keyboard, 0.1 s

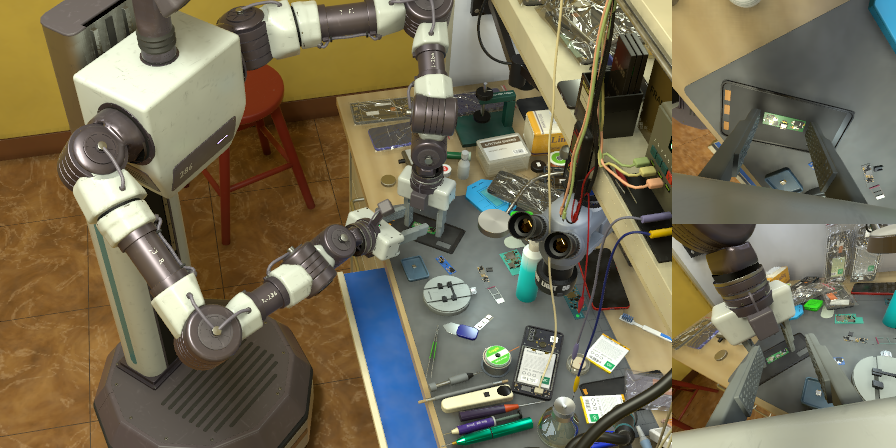R 126 1399 1365, 71 33 62, 66 0 -75, 54. L 156 1490 1433, 0 100 -1, 88 0 -47, 60. Camera 1499, -1 72 70, 100 2 0

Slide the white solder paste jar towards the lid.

L> r5 z6
